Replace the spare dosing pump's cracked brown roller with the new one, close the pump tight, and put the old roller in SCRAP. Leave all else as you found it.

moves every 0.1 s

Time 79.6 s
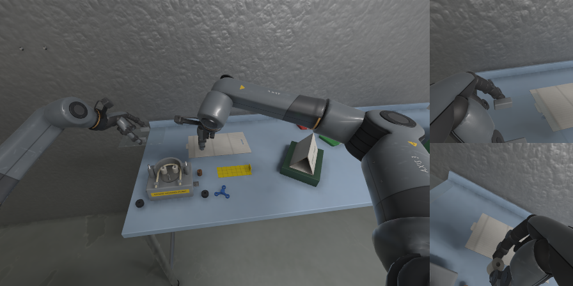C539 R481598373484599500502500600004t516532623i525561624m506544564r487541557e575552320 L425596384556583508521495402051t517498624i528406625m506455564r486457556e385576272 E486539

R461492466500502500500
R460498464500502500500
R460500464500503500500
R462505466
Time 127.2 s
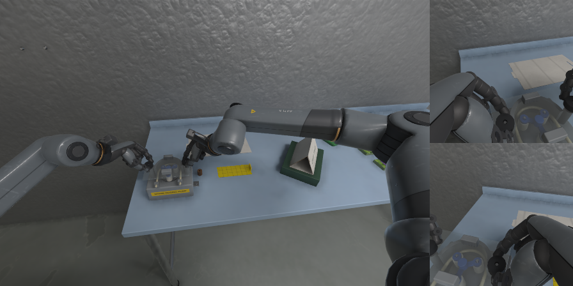C539 R471605359444582490495509599007t513531622i525564625m506544569r487541561e584549316 L437608356557582501513491401010t516472623i525437625m506455563r486457556e376580252 E486539

R500502499501517499500t507515496i498479492m500500497r500501497
R500502499501517499500t508511497i499482493m500500497 Lt498484496i499513496
R500502500500513500500t508508499i499485495m500500497r500501498
Rt509505500i499487496r500501498
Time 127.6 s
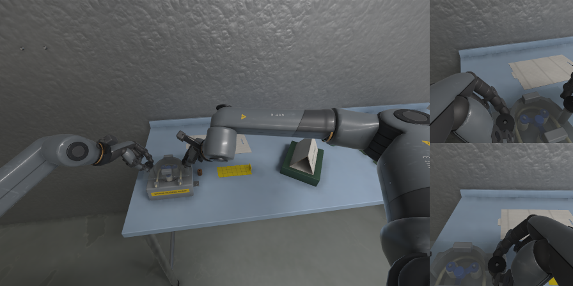C539 R471605359443582502517509598007t512531622i525564625m506544565r487542558e581549318 L437608356557582501513492401010t516472624i525437625m506455563r486457556e376580252 E486539

Ri499488496m500501498 Lt498485495i499512496
Ri499489496r500501499 Lt498487496i500510497
Rt508506499 L499501501500500500500t498489497i500508498
Rt508506499
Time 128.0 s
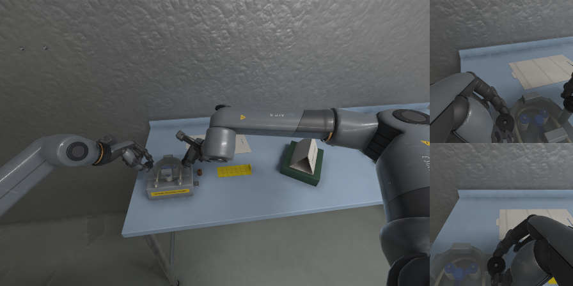C539 R471605359443582503518509598009t513530623i525564625m506545563r486543556e581549318 L437608356557582501513491401010t516473623i525437625m506455563r486457556e375580252 E486539

hold
Rt509506499 Li500509497
hold
Rt505503499i500494498 Lt499494499i500505499
Rt500501500i500499500 Lt500499500i500501500
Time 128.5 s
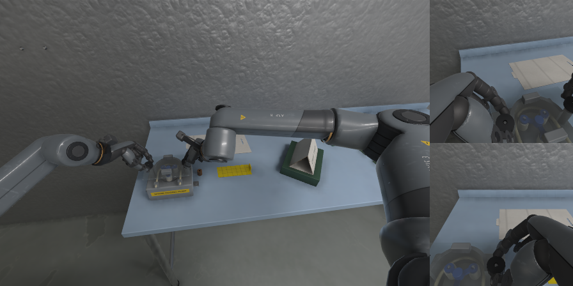C539 R471605359443582503518509598009t514529622i525564625m506545563r486543556e581550318 L437608356557582501514491401010t516473624i525437625m506455563r486457556e375580252 E486539

Rt499499500i500501500 Lt500501500i500499500
Rt499499500i500502500 Lt500501500i500498500
R499502500500501500500t500498500i500502500 Lt499502500i500498500
Rt500497500i500503500 Lt499502500i500497500
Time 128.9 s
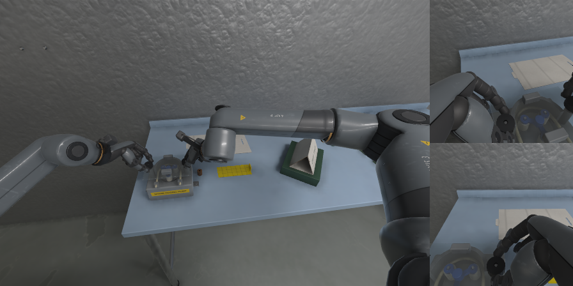C539 R471605359443582504519509598011t513528622i525567625m506545563r486543556e581550318 L437608356557582501513491401014t516475624i525435625m506455563r486457556e375580252 E486539

Rt502491501i501507500m500499504r500499503 Lt500507500i501492500m500501504r500501503
Rt503489502m500500506r500498506 L500500500t500508499m500500506r500501505
Rt504488502i500504500m500500506r500498507 Lt500508499m500500506r500501505
Rt503491501m500500506r500498506 Lt500504500m500500506r500501505
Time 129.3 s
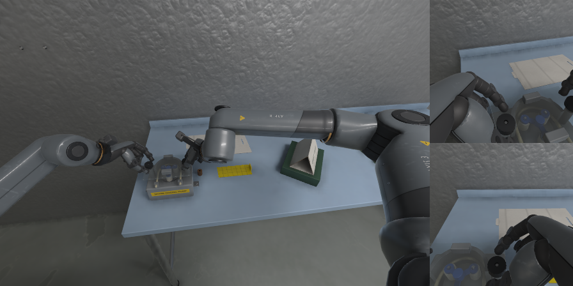C539 R471605358443582504519509598023t516519624i526573625m506545568r487541561e581550317 L437608356557582500513491401024t516482623i526428625m506455569r487458560e376580252 E486539

Rt502494500m500500505r500499505 Lt501499500m500501505r500501505
Rt501500500m500499505r500500503 Lt501497501m500501504r500501504
R500495500t499505500 L499497500m500500503r500501503
R500486500i500499499 L496491500500501500500t500498500
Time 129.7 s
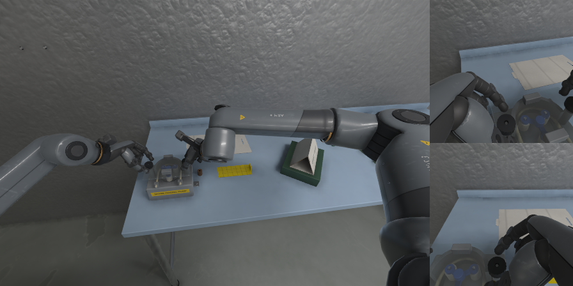C539 R471604358443582504519509598025t518517624i526573625m506544574r487540566e581549317 L437607356557582500513491401023t517481624i526427625m506456574r487460566e376580252 E486539

R505480505500498499500 L491483497m500500501
R515481515500493497500 L484475492r500500501
R524487525501488496500t500505500i500496501 L478471487t500505500i501495500
R530496531501485495500t500505500i500497501 L473473481t500511500i501490500
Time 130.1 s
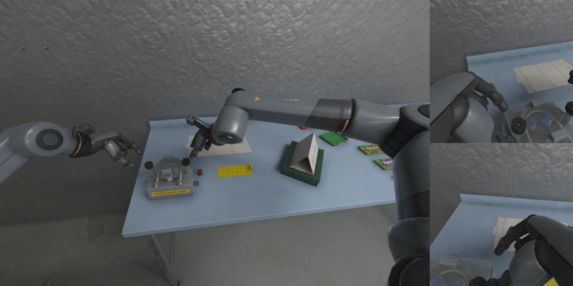C539 R479597366447585497507507600020t517521624i526571625m506544575r487540566e585545314 L428596352557582501513492401025t517482624i526425625m506456575r487460567e373575249 E486539

R529511530500485495500t500505500i500496500 L470477476t500511500i501490500
R522529524500488496500t500509498i499492498m500500499 L468479475
R514544515500492497500t500502500i500499500m500500501 L471482478
R506550506 L480487484499501500500
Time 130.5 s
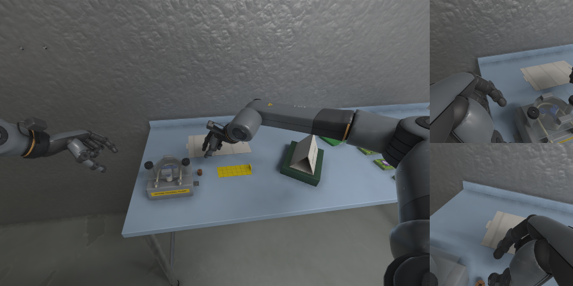C539 R487611375453588489491508599011t517527623i525566625m506544575r487540566e589550312 L416587342557582501513492401038t517491624i527417625m506456575r487460567e368569236 E486539

R502546500m500500501 L488492491
R500534499i500501500
R500521500t500499500
R500509500
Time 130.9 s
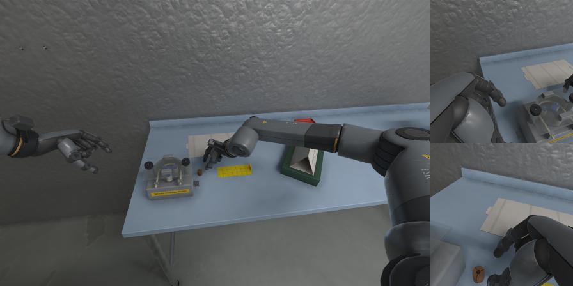C539 R487624375453588489491508599014t517525624i525568625m506544575r487540566e587557313 L414586340557582500512491401039t517491624i527417625m506456575r487460567e367568234 E486539

hold
hold
R495504498501500500500
R490509496
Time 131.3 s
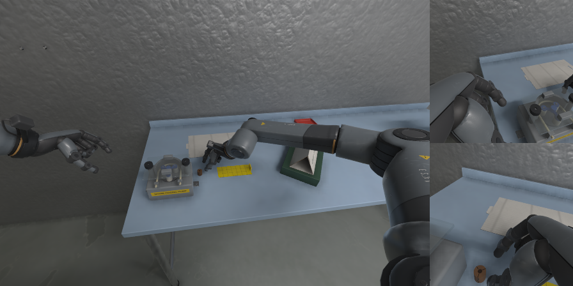C539 R486626374453588490491507599014t517525624i525568625m506544575r487540566e586557314 L414586341557582500512491401039t517491624i527417625m506456575r487460567e367568234 E486539

R487514495
R488515496t500504500i500497500
R491514497t500506500i499495500
R494511498
